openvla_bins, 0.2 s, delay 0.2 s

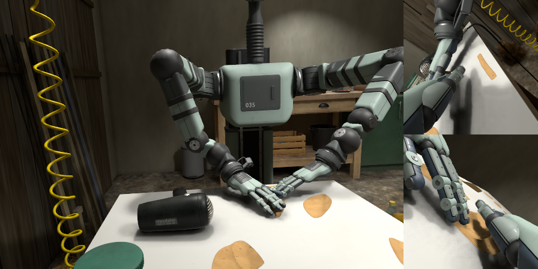R 155 198 710, 37 93 -7, 34 -20 -92, 28, tips 48 87 63, 23 122 80, 4 133 80, -15 122 82. L 261 178 756, -14 98 12, 95 10 29, 25, tips 46 -87 63, 22 -121 81, 3 -129 85, -15 -121 82. Camera 1064, -5 -98 -19

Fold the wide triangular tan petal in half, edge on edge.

128 135 129 128 128 128 42 127 128 128 128 128 128 128 128 129 128 128 128 128 128 128 128 128 128 31 128 128 128 128 128 128 128 128 128 128 128 128
